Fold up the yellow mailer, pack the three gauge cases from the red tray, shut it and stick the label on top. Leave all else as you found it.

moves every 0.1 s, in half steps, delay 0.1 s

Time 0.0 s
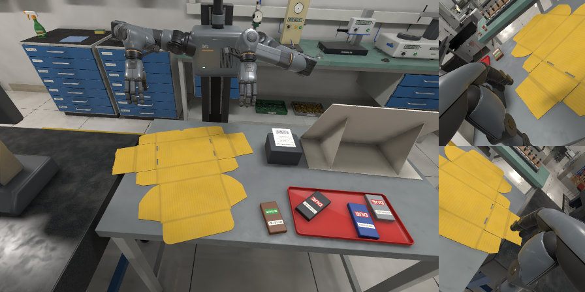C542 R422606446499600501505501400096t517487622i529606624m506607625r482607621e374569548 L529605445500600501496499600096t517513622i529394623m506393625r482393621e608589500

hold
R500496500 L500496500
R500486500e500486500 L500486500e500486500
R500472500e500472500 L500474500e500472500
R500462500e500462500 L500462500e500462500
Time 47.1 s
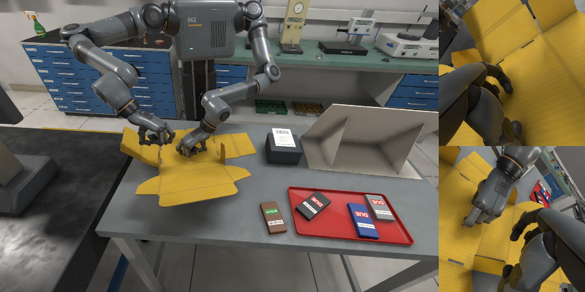C542 R451618378500598482600500498024t517518608i526574609m506544574r487540566e374556453 L478647400499600500591501541029t517485608i527423609m506456575r487459567e559593474

Rt500491511i501513513m500503520r500498513
Rt500479515i502524514m500524541r500511539 Li500497503
Rt500474511i502526508m500555544r497547553
Rt500478504m500553529r495564540
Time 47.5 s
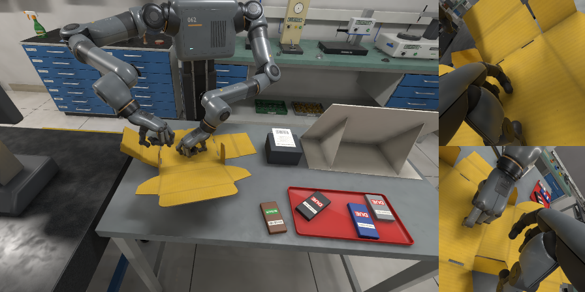C542 R451618379500598482600500498042t517510618i527588622m506547596r487538582e373556453 L478647400499600500591501541029t517485608i527423609m506456575r487459567e559593474

Rm500539509r496549517 Li500497502
Rt500495499i500502500m500519500r498523501
Rr499512498
hold
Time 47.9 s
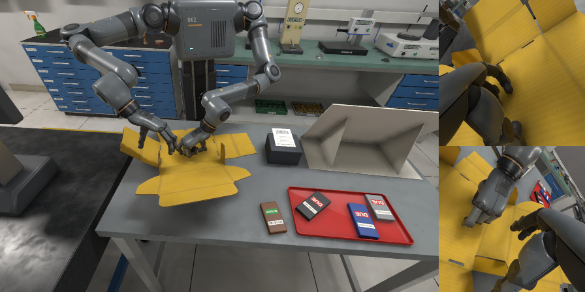C542 R452618379500598482600500498096t517488622i529606624m506602625r483598623e373556453 L478647400499600500591501541029t517485608i527423609m506456575r487459567e559593474

Rt500504501i500497501m500495500r500499499 L507518501t501501502
Rt500509502i499492501m500489500r501490499 L507504501
Rt500510501i499489500m500489499r501489500 L516484510
Rt500513501i499490500m500489500r501489500 L537464533500502500500
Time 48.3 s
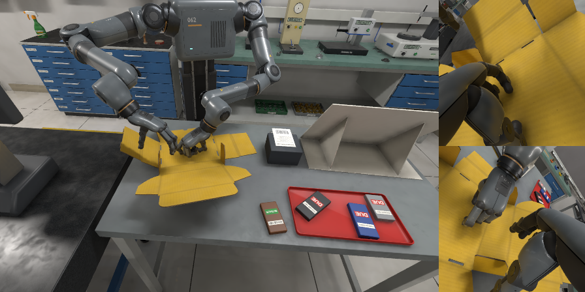C542 R451618378500598482600500498093t517491623i528600625m506601625r483600621e373556453 L478647400499600500591500541029t518484609i527422610m506456575r487459567e559593474

R504498503500498500500t500511500i500495498m500488500r501488500 L555450550t500500499i500501499
R511498512503498501500t500511500i499494499m500488500r501489500 L569454552498502501500t499499498i500503498
R520500521505498502500t500511500i499491500m500488500r501489500 L577468544499502503500
R532502535509496500500t500511500i499489500m500489500r501490500 L587484534500502504500
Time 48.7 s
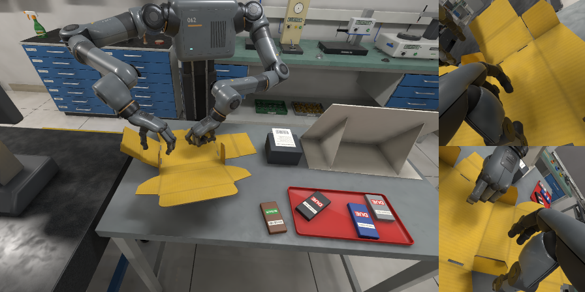C542 R452618379500599483600500499066t517505624i527590625m506586625r484586621e374556452 L489638408499600499592501540030t518485609i527421610m506456575r487459567e572593481

R542502546513494500500t500510500i499489500m500495500r500495500 L596494525499500507500
R550502553516494501500t500502500i500496500m500496500r500496500 L599498521499500507500
R550506553514494502500t500502500i500496500m500498500r500498500 L599502521498502505500
R543518545512496501500m500499500 L597508518498500505500
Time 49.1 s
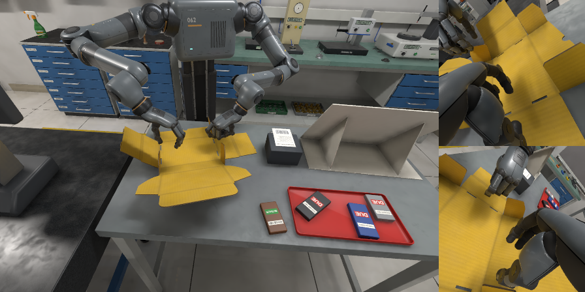C542 R461618388500600492600500502044t517516624i526577625m506577625r485577621e375558451 L509636414495600498592506539029t517484608i527423609m506456575r487459567e587591494

R534534536509496500500t500509499i499493499m500497500e512520492 L593514515
R525552523506498499500t500502500i500499500m500499500e512524494 L590524510501500502500
R517564511 L579526504
R510570506502500499500 L558522504
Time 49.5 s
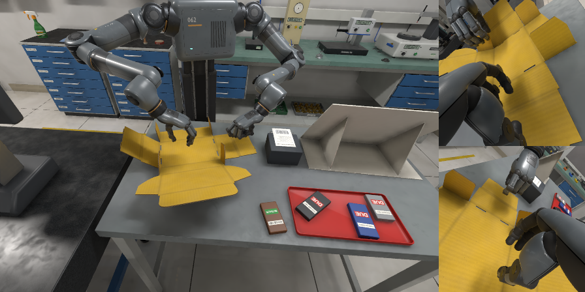C542 R469625397500600499600500505036t517521623i526573625m506574625r485576621e378562449 L529639417492600497592509539029t517484608i527423609m506456575r487459567e595587505

R506562504 L535514502
R504544503 L516506501
R502526504
hold
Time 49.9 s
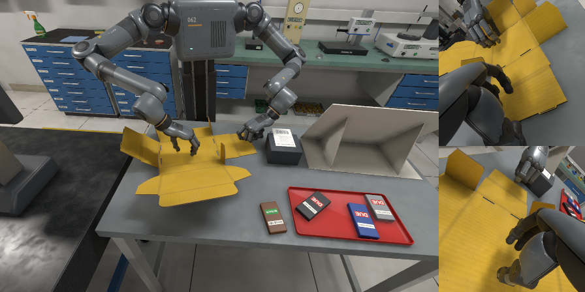C542 R471638398500600500600500505040t517519624i526575625m506575625r485576621e381569449 L538642418491600497592509539029t517484608i527423609m506456575r487459567e597585508

R500502500
R502500499
hold
R500506500 L500506500
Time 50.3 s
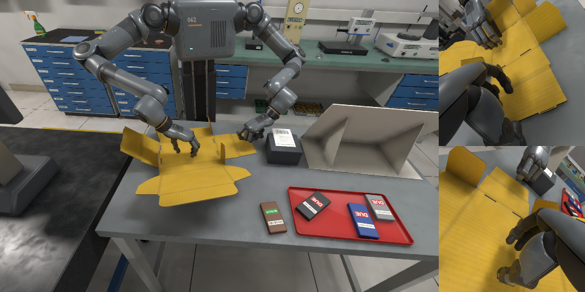C542 R471639398500600500600500505040t517519624i526575625m506575625r485576621e381570449 L538642418492600497592509539029t517484608i527423609m506456575r487459567e597585507

R500520500 L500520500
R500532500 L498530501
R500534500 L498528501
R498532501 L495518498
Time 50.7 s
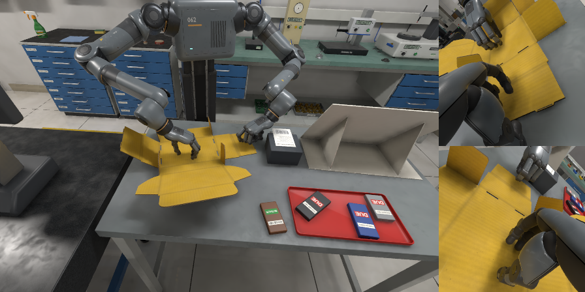C542 R471643398500600500600500505040t517518624i526575625m506575625r485576621e382572449 L538646418492600497592509539029t517484608i527423609m506456575r487459567e596587507

R496534502 L486510494
Rt499502500 L481506489
Ri500501500 L476506488
Rt498503500 L477502490499500503500
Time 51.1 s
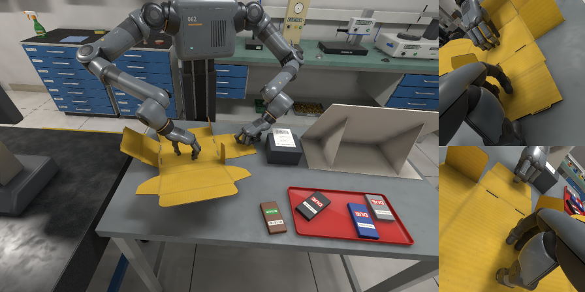C542 R472643397500600499600500504041t518516624i526574625m506575625r485576621e383572448 L536647418492600497592509539029t517485608i527423609m506456575r487459567e594588506

R494532501502498499500 L485494492498500505500
Rt498504500i500502500 L487484493497500511500
Rt498505500m500501500 L487472493492500520500t501497499
Ri500503501 L485462492489500526500
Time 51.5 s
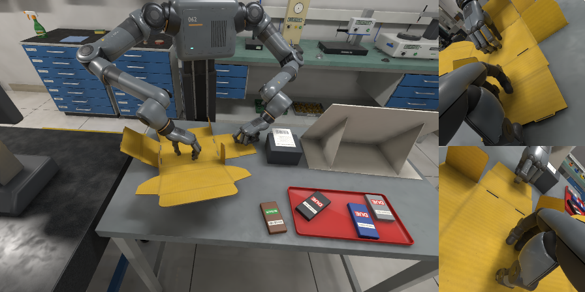C542 R472643397499600499600501505042t518516624i526574624m506574624r485576621e383572448 L534646417490599496591511539031t516487609i527423609m506456575r487459567e594588506

R494532501t498504500 L482460491487500531500t501495498
Rt499506499i500500501m500499500 L478462491487502536500t502494497
Rt499510499i500498500m500498500 L470466491487502536500t501493497
Rt500512499i500497500 L467472488487500536500t501494497
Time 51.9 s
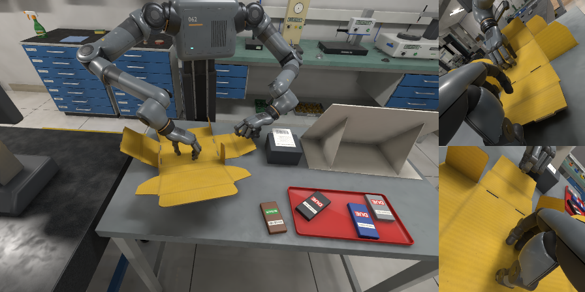C542 R472643397499600499600501505042t518515624i526573624m506575624r485576621e383572448 L532637417468594486586535536031t517487609i527423609m506456575r487459567e595590512

Rt500512499 L460480487486500534500t501495498
Rt500511499i500498500 L455494487487500531500
Rt500509499i500498500 L458496484490500528500
Rt499507500i500498500m500501500 L460488484492500520500t500501500
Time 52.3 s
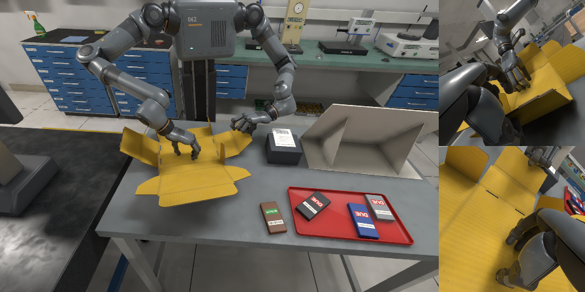C542 R472643397500600499600500505041t518516623i526573624m506573624r485576621e383572448 L526632416449584479577555532025t518481606i527423609m506456575r487459567e589596515

R496532502t499505500i500498500 L460468487t499501501
Rt499505500 L444454484502500499500t499500500r500502500
L431454479507500492500e515478463
Rt500508499 L425464478509500486500
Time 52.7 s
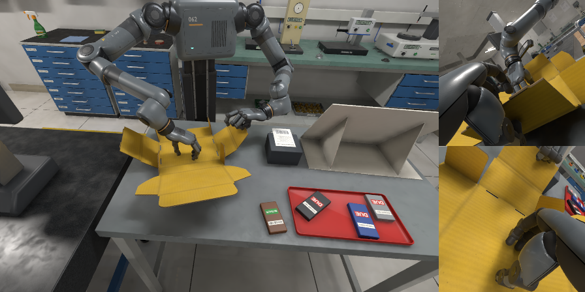C542 R472643397499600499600501505042t518515624i526572624m506574624r485576621e383572448 L517624413442577475571564530028t517483607i527423609m506456575r487458566e587598513

Rt500508499i500499500 L425474478508500485500t501500500
Rt500509499m500499500 L430484478509500486500r500502502
Ri500497500 L438492480508498489500
L451492483505498488500t501500500
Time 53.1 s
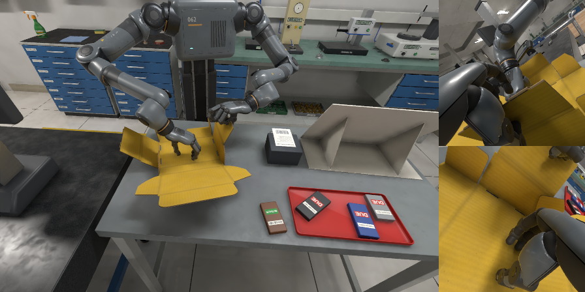C542 R472643397499600499600501505042t518516623i526573624m506574624r485576621e383572448 L502618410451585480578553532028t517484608i527423609m506456575r487460566e588593501

L471486488508500485500
Ri500498500 L492470493510498479500t501498499
L509446495510498477500t501496498
Rt499508500 L522438500512498476500t501496498
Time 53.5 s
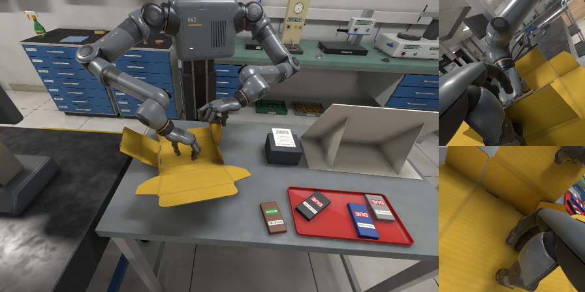C542 R472643397500600499600501505041t518516623i526574624m506573624r485576621e383572448 L496615408462591484584541535031t517487609i527423609m506456575r487460568e587589493

L534446500512498476500r500499499
L529466517510498475500
L499496555508496476500t500501500
Rm500501500 L471516584504492478500
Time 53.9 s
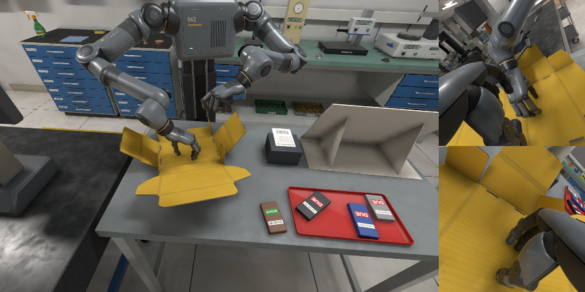C542 R471643397499600499600501505041t518516623i526574624m506573624r485576621e383572448 L502603411480598491590522538027t518483607i527423609m506456575r487460567e591580487

Rt499507499 L460522597502490479500
Ri500499500 L462528592501492479500
L467542576499494480500
Rt500508500i500498500 L475558556493494481500t500501500
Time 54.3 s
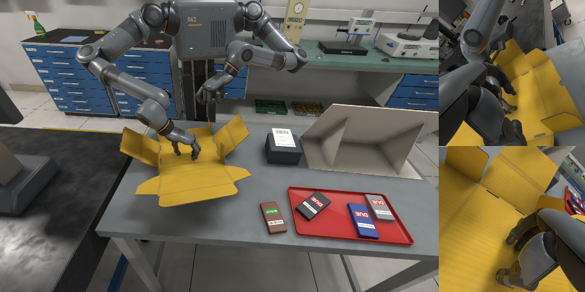C542 R472643397499600499600501505041t518516623i526574624m506574624r485576621e383572448 L495607432497600491589506544028t518484607i527423609m506456575r487460567e592582491

R495532503t500510499i500497500m500499500 L484582531485496483500
L494588510482500487500
Rt500510499i500496500 L499572498486500491500
L500548496490500494500
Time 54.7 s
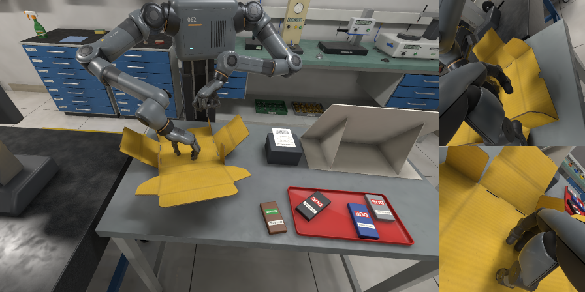C542 R471643397499600499600501505041t518516623i526574624m506573624r485576621e383572448 L492620441509598483588500547028t518484607i527423609m506456575r487460567e589590497

L500524496
hold
Rt500508500i500497500
R496532502
Rm500501500
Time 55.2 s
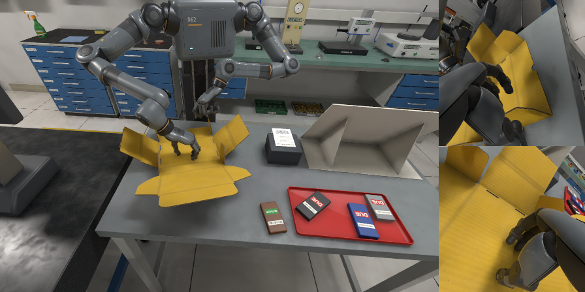C542 R471643397500600499600500505041t518516623i526574624m506573624r485576621e383572448 L492628441512597477588500547028t518484608i527423609m506456575r487460567e588592500

Rt499507500i500498500
L502502490
Rt499506500 L500504487
hold
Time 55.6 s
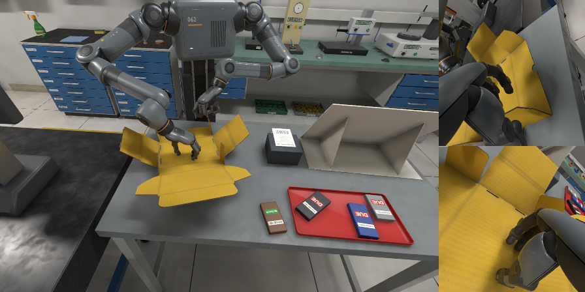C542 R471643397499600499600501505041t518516623i526574624m506573624r485576621e383572448 L492628441512597477588500547028t518484608i527423609m506456575r487460567e588592499

hold
hold
L502512495t500496500i500504500
L502522495t500495500i500505500
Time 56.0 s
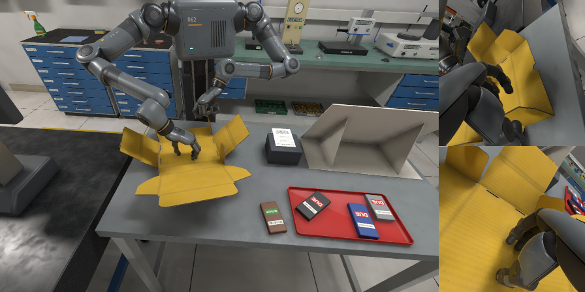C542 R471643397499600499600501505041t518516624i526574624m506574624r485576621e383572448 L492628440512597477588500547028t518484608i527423609m506456575r487460567e588592499

L499526494i500505500
L499526494t500497500i500505500
L500520496t500498500i500505500
L502514495t500498500i500505500
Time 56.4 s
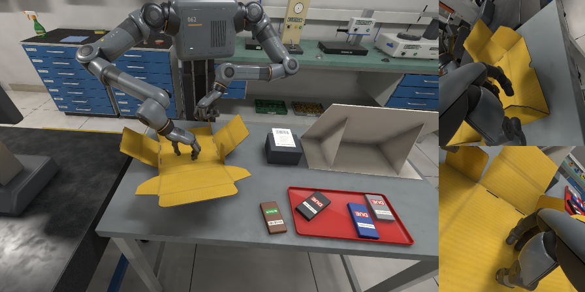C542 R472643397499600499600501505041t518516624i526574624m506574624r485576621e383572448 L492633440512597477588500547021t518480608i526429609m506456575r487460567e587593500

Lt500498500i500505500
Lt499497500i499505500
Lt499497500i499505500
Lt500496500i500505500
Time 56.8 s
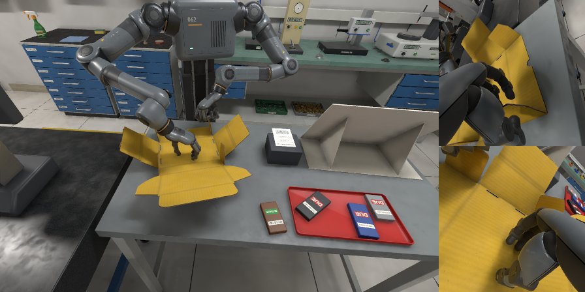C542 R472643397499600499600501505041t518516624i526574624m506574624r485576621e383572448 L492634440512597477588500547016t518477608i526434609m506456574r487460567e587594501

Lt500496500i499505500
Lt500496500i499505500
Lt500496500i500505500
Lt500496500i500505500
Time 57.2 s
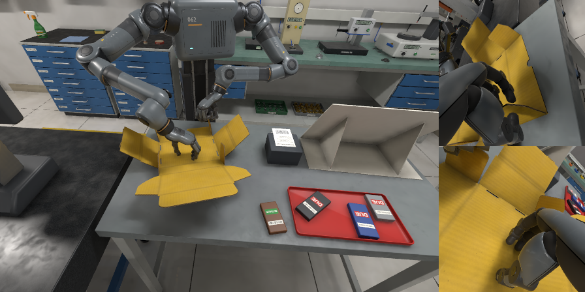C542 R472643397499600499600501505041t518516624i526574624m506574624r485576621e383572448 L492634440512597477588500547007t517472608i525441609m506456574r487460567e587594501

Li499505500
Lt500496500i500505500
Lt500496500i500504500
Lt500495500
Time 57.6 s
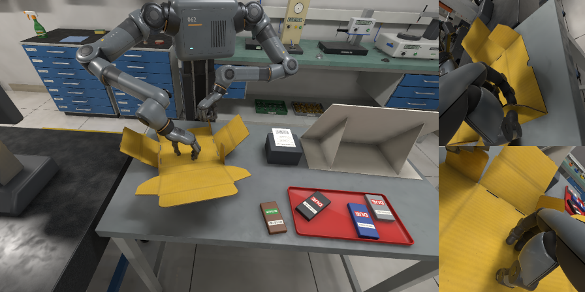C542 R472643397499600499600501505041t518516624i526574624m506574624r485576621e383572448 L492634440512597477588500547001t517469608i525446609m506456574r487460567e587594501

Lt500495500
L501504493t501497498i500503498
L503496485t501490494i499510493m500500498r500500498
L508486476500498500500t503484490i499516487m500500497r500500497
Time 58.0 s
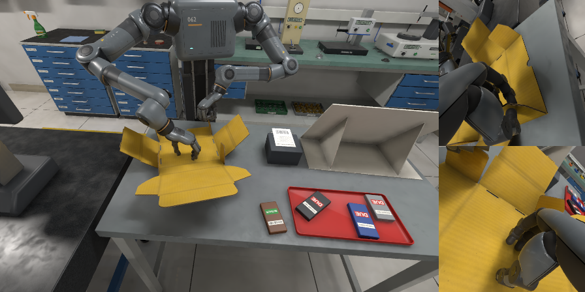C542 R472643397499600499600501505041t518516624i526574624m506574624r485576621e383572448 L492634440512597477588500547000t517464608i524449609m506456575r487460567e587594501

L511480461497498499500t503483490i499516487
L516476444495498498500t503485492i499514489m500500497r500500497
L522484433494496496500t504484491i499516488m500500497r500500497
L522494425t505482489i499517486m500500497
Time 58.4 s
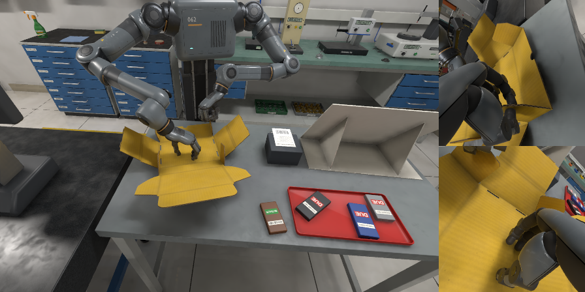C542 R472643397499600499600501505041t518516624i526574624m506574624r485576621e383572448 L494631435513596476588500548000t516464607i524450609m506456572r487460564e588591498

Ri500499500 L520510425496496497500t506481489i499518486m500500497r500500497
Rt500503500 L518524426494496496500m500500497
Ri500500501m500501500 L514532436495496496500m500500497r500500497
Rt501502500 L515534450495496496500m500500497r500499498
